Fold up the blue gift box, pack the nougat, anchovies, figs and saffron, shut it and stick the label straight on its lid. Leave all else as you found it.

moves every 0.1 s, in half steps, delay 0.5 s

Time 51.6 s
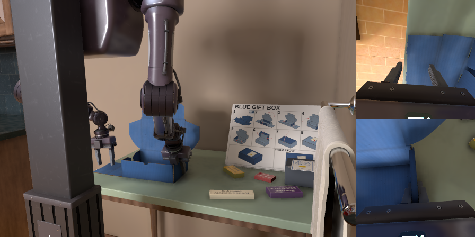C510 R495606542518588544593500463009e483517438 L408607571507600497593492463062e366516505

L514500494
L511496494
L511490494
L511480494
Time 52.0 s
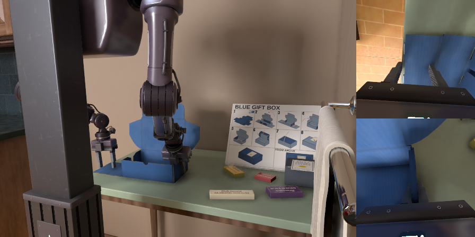C510 R495606542518588544593500463009e483517438 L409609571507600497593492463063e367516506

L514472494
L515466493
L522460491499500496500
L529458487498500493500
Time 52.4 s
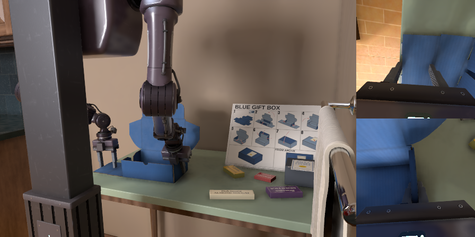C510 R495606542518588544593499463009e483517438 L411608570506600497593493464064e367516506

L535458484497500492500
L539464482496502490460
L542470482496502487460
L546474481496500487460
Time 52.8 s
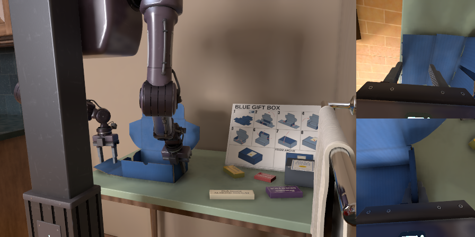C510 R496606542518588544593499463009e483517438 L412602570506600497593493464064e368516503

L551482479494500489500
L552490478494500489500
L527494490500500486469
L483492506505498483500e487498488
